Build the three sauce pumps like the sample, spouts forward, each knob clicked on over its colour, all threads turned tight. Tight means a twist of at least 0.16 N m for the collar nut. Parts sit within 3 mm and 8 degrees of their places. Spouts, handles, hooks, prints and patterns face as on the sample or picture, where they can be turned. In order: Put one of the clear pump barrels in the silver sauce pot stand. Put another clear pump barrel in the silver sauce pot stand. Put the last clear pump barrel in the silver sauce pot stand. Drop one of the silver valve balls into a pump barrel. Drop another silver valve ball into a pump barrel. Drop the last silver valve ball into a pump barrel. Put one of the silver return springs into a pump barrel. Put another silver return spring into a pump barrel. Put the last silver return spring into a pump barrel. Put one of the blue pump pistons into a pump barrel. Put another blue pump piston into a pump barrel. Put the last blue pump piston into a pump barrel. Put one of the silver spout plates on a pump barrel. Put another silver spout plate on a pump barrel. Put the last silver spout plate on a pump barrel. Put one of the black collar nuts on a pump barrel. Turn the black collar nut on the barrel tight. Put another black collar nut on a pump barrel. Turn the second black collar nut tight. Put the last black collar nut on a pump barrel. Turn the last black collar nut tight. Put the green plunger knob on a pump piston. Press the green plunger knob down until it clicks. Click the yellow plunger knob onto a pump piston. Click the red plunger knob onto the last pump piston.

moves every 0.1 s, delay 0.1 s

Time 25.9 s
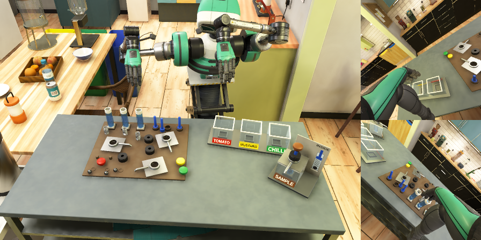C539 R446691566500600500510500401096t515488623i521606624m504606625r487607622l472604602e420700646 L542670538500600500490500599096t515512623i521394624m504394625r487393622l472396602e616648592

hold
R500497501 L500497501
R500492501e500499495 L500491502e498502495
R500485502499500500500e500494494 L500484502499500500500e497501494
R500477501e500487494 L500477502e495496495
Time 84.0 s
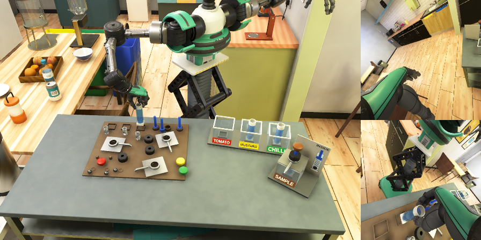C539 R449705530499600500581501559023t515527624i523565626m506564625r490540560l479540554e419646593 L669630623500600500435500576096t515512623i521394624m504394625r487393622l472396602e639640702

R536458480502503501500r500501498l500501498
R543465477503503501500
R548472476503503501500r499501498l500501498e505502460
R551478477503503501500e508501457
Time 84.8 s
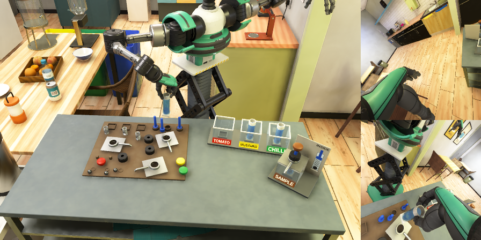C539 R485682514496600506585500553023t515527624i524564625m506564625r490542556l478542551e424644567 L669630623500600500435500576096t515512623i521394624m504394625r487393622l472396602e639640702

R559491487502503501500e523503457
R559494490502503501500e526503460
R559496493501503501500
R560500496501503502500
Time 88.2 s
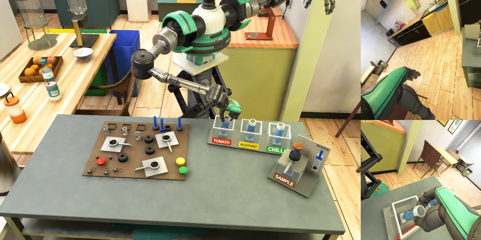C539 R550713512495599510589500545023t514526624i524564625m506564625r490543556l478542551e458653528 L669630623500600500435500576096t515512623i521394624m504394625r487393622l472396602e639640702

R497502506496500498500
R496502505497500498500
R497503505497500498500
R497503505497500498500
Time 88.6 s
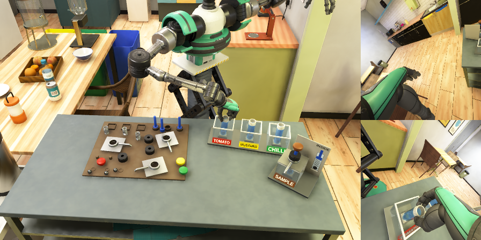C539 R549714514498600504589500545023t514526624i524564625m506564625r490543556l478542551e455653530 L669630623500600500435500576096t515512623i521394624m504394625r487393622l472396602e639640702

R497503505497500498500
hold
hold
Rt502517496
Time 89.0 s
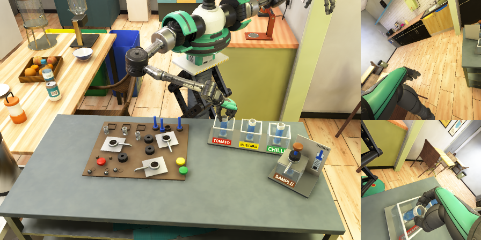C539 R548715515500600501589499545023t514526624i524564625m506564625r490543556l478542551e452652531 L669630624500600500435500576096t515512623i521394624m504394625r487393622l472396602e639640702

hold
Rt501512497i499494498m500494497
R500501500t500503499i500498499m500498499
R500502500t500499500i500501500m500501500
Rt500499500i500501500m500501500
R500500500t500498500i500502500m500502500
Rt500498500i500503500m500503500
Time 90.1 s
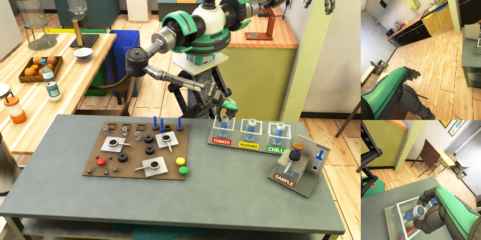C539 R548714515500600501589499545038t514520624i524572625m506573625r490542558l478541552e452652531 L669630623500600500435500576096t515512623i521394624m504394625r487393622l472396602e639640702

R485469493500507500500r500499505l500499503
R469474486500513500500r500499505l500500502
R455484480500519500500r500500502
R447495477500523500500r500500502l500500502
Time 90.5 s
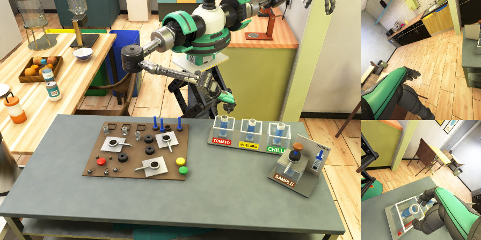C539 R542703512500600501593499537042t515518624i524575625m506575625r490541564l478539557e446649536 L669630623500600500435500576096t515512623i521394624m504394625r487393622l472396602e639640702

R445502476500524500500
R445508476500525501500l501500501
R446511475500525501500l501500501e478492533
R446513475500525501500e482495530
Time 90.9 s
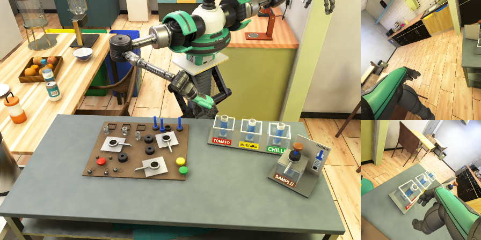C539 R520703502501600501600499504042t515518624i524575625m506575625r490540566l478539559e432643551 L669630623500600500435500576096t515512623i521394624m504394625r487393622l472396602e639640702

R446514475500525500500
R446515476500525501500
R446517477500524501500
R447516476499525501500
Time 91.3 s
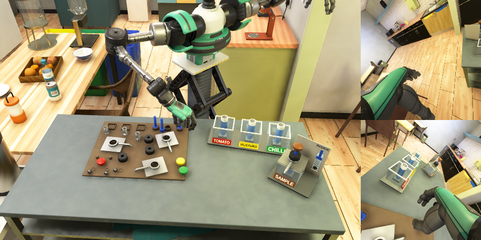C539 R498709492501600501595500469042t515518624i524575625m506575625r490540566l479539560e426641562 L669630623500600500435500576096t515512623i521394624m504394625r487393622l472396602e639639702

R446517476499525501500
R447517476499525501500
R447517476500524501500
R447517476500525500500
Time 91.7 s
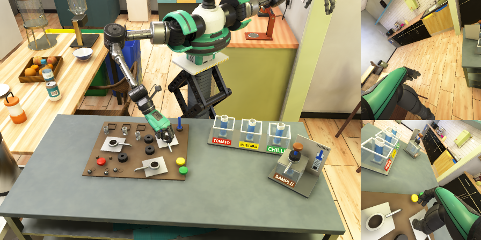C539 R477716482500600500579500438042t515518624i524575625m506575625r490540566l479539560e424639567 L669630623500600500435500576096t515512623i521394624m504394625r487393622l472396602e639639702

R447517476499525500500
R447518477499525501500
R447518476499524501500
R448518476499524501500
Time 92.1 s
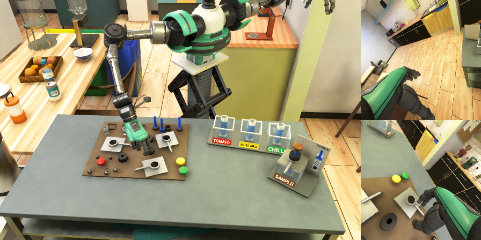C539 R455723473501600500552500415042t515518624i524575625m506575625r490540566l479539560e424639566 L669630623500600500435500576096t515512623i521394624m504394625r487393622l472396602e639639702

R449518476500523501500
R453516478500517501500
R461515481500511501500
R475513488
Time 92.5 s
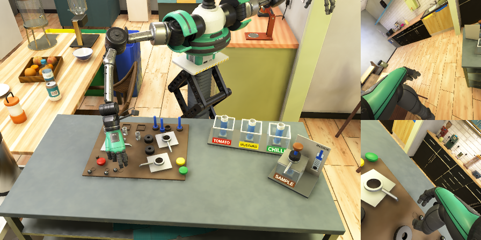C539 R434730463500600500524500403042t515518624i524575625m506575625r490540566l479539560e427642560 L669630623500600499435500576096t515512623i521394624m504394625r487393622l472396602e639639702

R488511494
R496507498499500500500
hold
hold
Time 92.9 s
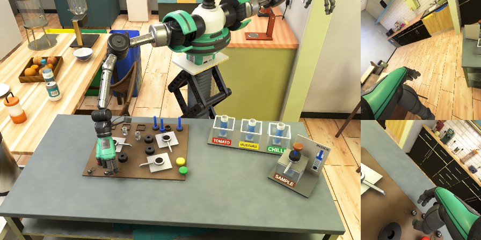C539 R427734460500600500520500402042t515518624i524575625m506575625r490540566l479539560e429646556 L669630623500600500435500576096t515512623i521394624m504394625r487393622l472396602e639639702

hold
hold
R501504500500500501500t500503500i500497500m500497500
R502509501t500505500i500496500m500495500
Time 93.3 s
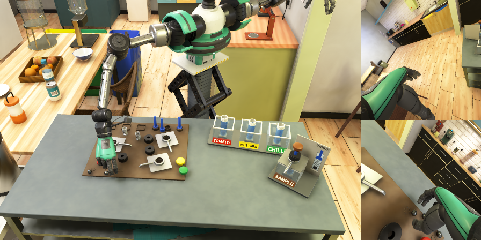C539 R427735460500600500520500402042t515518624i524575625m506575625r490540566l479539560e429646556 L669630623500600500435500576096t515512623i521394624m504394625r487393622l472396602e639639702

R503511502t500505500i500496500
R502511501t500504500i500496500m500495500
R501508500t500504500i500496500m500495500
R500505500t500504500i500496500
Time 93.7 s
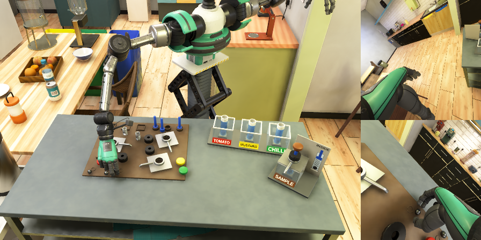C539 R428739460499600500520500402031t515524624i524569625m506569625r490540566l479539560e429647555 L669630623500600500435500576096t515512623i521394624m504394625r487393622l472396602e639639702

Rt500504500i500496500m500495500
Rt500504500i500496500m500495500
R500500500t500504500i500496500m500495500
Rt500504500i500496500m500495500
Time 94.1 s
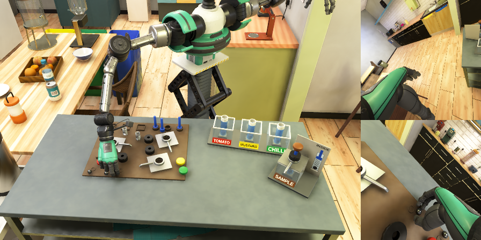C539 R428740460499600500520500402020t515528624i524564625m506563625r490540566l479539560e430647554 L669630623500600500435500576096t515512623i521394624m504394625r487393622l472396602e639639702

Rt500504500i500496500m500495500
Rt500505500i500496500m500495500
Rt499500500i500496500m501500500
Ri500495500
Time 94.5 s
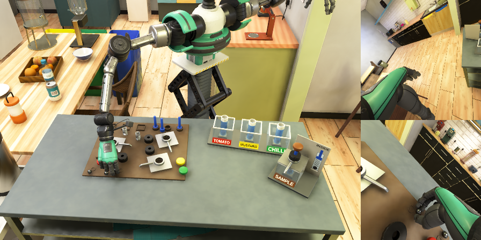C539 R428740460499600500520500402014t515531625i524560625m506559626r490540566l479539560e430647554 L669630623500600500435500576096t515512623i521394624m504394625r487393622l472396602e639639702

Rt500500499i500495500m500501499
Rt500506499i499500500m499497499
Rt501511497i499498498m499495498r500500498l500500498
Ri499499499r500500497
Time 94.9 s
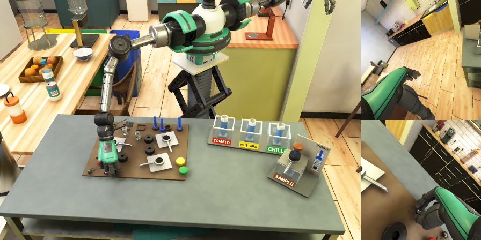C539 R428740460499600500520500402012t515531625i524558626m506559625r490540566l479539560e430647554 L669630623500600500435500576096t515512623i521394624m504394625r487393622l472396602e639639702

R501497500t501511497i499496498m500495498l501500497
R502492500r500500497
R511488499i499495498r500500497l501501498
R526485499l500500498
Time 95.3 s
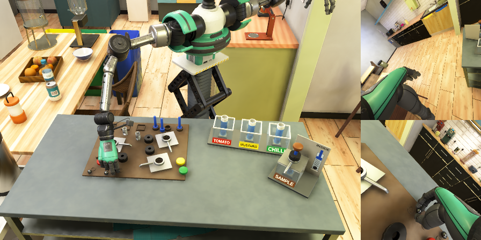C539 R428738460499600500520500402011t515533624i524558625m506558625r490540563l479540556e430647555 L669630623500600500435500576096t515512623i521394624m504394625r487393622l472396602e639639702

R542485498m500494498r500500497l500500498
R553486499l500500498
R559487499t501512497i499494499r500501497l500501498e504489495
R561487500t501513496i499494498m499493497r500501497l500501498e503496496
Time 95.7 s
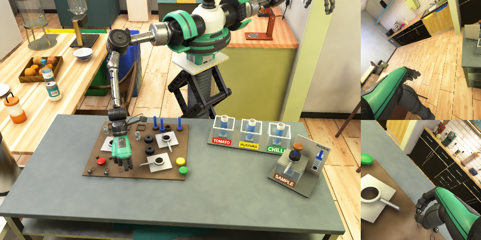C539 R446733460499600500520500402011t515533624i524558625m506558625r490540559l479540554e430640554 L669630623500600500435500576096t515512623i521394624m504394625r487393622l472396602e639639702

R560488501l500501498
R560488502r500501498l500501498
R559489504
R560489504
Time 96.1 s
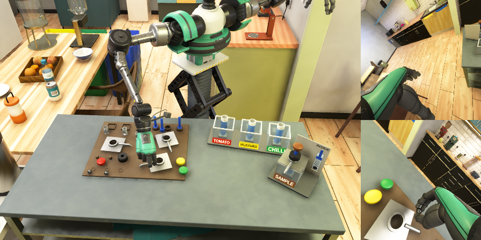C539 R470728460499600500520500402010t515533624i524558625m506558625r490542557l478542551e431640552 L669630623500600500435500576096t515512623i521394624m504394625r487393622l472396602e639639702

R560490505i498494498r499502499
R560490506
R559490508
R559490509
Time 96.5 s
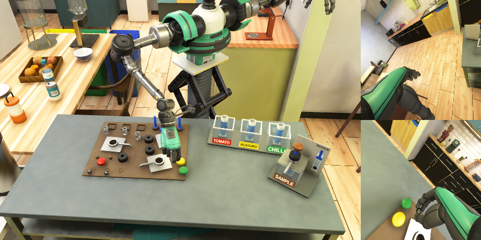C539 R494723463499600499519500402010t515533624i524558625m506558625r490543556l478542551e435644547 L669630623500600500435500576096t515512623i521394624m504394625r487393622l472396602e639639702

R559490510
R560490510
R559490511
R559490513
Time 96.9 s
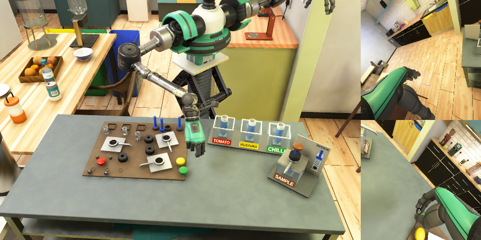C539 R519719467499600499519500402010t515533624i523558625m506558625r490543556l478542551e443650538 L669630623500600500435500576096t515512623i521394624m504394625r487393622l472396602e639639702

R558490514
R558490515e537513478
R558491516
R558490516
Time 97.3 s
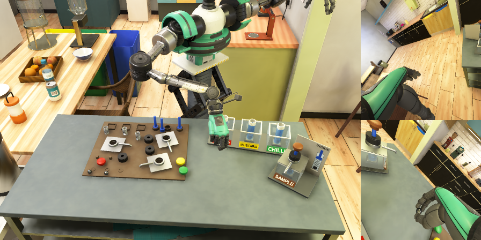C539 R542715473499600500519500402010t515533624i523558625m506558625r490543556l478542551e456656529 L669630623500600500435500576096t515512623i521394624m504394625r487393622l472396602e639639702

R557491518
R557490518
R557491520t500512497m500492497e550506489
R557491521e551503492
